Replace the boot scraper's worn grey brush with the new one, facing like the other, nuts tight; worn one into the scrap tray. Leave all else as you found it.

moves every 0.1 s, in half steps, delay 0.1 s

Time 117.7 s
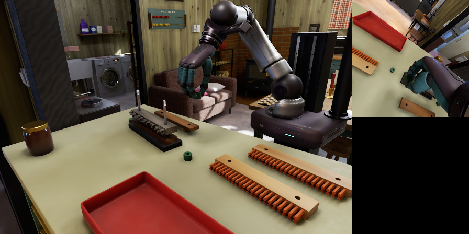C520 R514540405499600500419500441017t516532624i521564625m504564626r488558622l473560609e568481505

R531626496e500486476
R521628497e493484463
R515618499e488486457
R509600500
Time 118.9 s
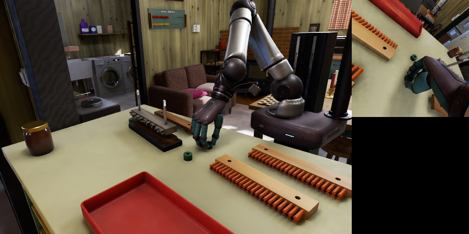C520 R520575403500600500419500441017t516532624i521564625m504564626r488558622l473560609e565477494

R501500502
R499500503
hold
hold
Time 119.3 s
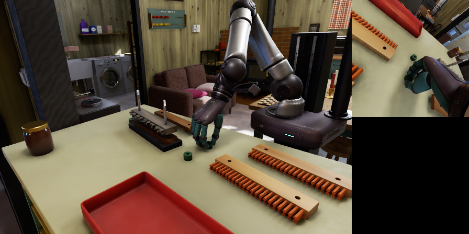C520 R520575403500600500419500441017t516532624i521564625m503563626r488558622l473560609e565477494

hold
hold
Rt500506499i500497500m500497499
R501498502t500501500i500499500m500499500
Rt500498500i500502500m500502500r500502500l500502500
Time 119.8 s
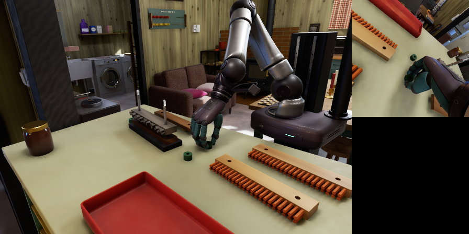C520 R520575404500600500419500441018t515531624i521564625m503563626r488558622l473560609e565477494

R501496502t500496500i500504500m500504500r500505500l500505500
R503486501t500489500i500511500m500511500r500517500l500516500
R503470501t500477500i500522500m501517500r500522500l498523501
R503440501i500518500m501520499r500518500l500520500e516504530
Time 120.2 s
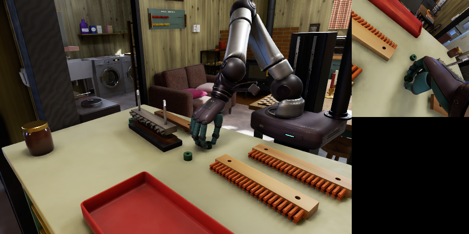C520 R520574404500600500419500441033t515523625i521572625m503571626r488569622l472571610e566477495

R501410502m501513499r500514500l501511499e520508542
R495386504r500508500l502505499e517514550
R490372507l500504499e514516549
R476370514499498498500e504522545
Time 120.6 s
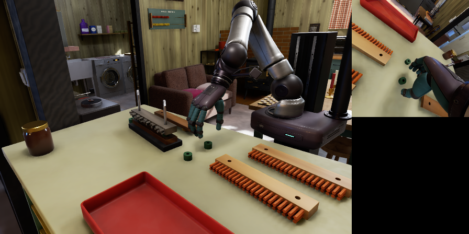C520 R519558404499600500419500441066t515506624i521587625m504587625r488587622l473588609e570479502

R459374522e493526537
R436390533500496500500e480530532
R416410542500494500500
R399438553500492500500
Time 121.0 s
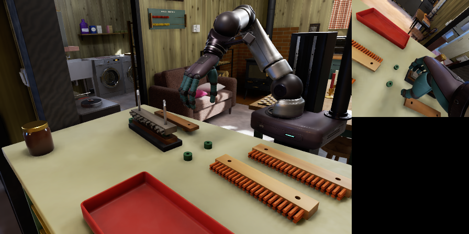C520 R512538408500600500420500440066t515506624i521587625m504587625r488587622l473587610e567484508

R388464558500492500500
R383490561500492500500e444552518
R381510561500492500500e441558515
R388540558500492500500e442562514
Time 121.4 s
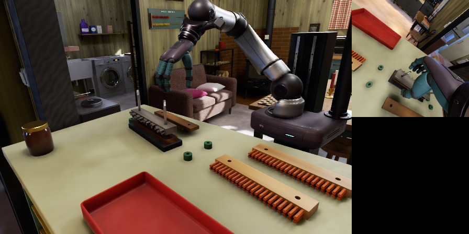C520 R492532418500600500423500436066t515506624i521587625m504587625r488587622l473587610e558492512

R401566552501492502500e450562515
R426592540e458560518
R449606527501496502500
R472602516
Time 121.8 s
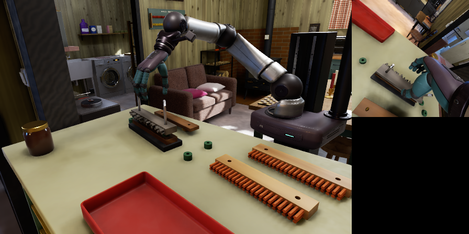C520 R476544426500600500426500433066t515506624i521587625m504587625r488587622l473587610e550503515

R488588508
R499566503
R503548501e493518508
R504532498
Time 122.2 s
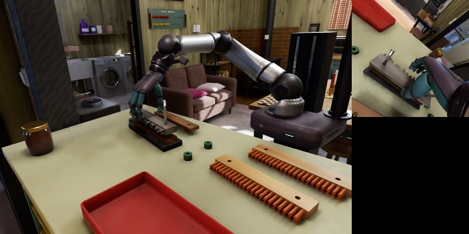C520 R473558428500600500426500432066t515506624i521587625m504587625r488587622l473587610e548507516

R502520499
R504510498
hold
hold
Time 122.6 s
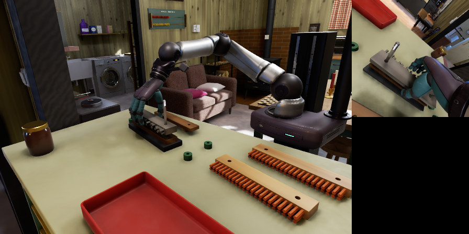C520 R473562427500600500426500433066t515506624i521587625m504587625r488587622l473587610e548508516

R503498501
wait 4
R504498500
hold
hold
hold
Rt500506500i500495500m500495500r500495500l500499499
Rl500499499
